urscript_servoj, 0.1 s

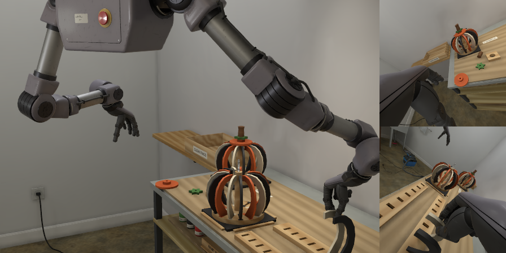R joints 1 45 56 90 -72 -103, 317 -539 162, 1 2 -100, 45 89 2, 7, tips 15 36 125, 21 58 126, 5 59 125, -11 40 66, -27 38 60. L joints -20 14 117 8 -59 7, 372 324 259, 0 0 -100, -100 0 0, 96, tips 15 12 123, 26 -105 124, 5 -106 125, -16 -106 122, -40 -102 103. Torso joints 789. Base. Camera -971 -943 697, 80 57 -21, 58 -82 0
servoj([0.0138, 0.7848, 0.9832, 1.5752, -1.2480, -1.7942]) # right
rq_move(235) # right
set_thumb([0.015, 0.036, 0.125]) # right
set_index([0.021, 0.058, 0.126]) # right
set_middle([0.005, 0.059, 0.125]) # right
set_ring([-0.011, 0.040, 0.066]) # right
set_little([-0.027, 0.038, 0.060]) # right
servoj([-0.3545, 0.2368, 2.0413, 0.1480, -1.0332, 0.1242]) # left
rq_move(0) # left
set_thumb([0.015, 0.012, 0.123]) # left
set_index([0.026, -0.105, 0.124]) # left
set_middle([0.005, -0.106, 0.125]) # left
set_ring([-0.016, -0.106, 0.122]) # left
set_little([-0.040, -0.102, 0.103]) # left
set_torso([0.789])
set_base([0.000, 0.000, 0.0000])

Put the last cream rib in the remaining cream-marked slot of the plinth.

servoj([0.0101, 0.7873, 0.9893, 1.5781, -1.2472, -1.7907]) # right
rq_move(255) # right
set_thumb([0.015, 0.041, 0.125]) # right
set_index([0.020, 0.052, 0.126]) # right
set_middle([0.005, 0.054, 0.125]) # right
set_little([-0.027, 0.038, 0.059]) # right
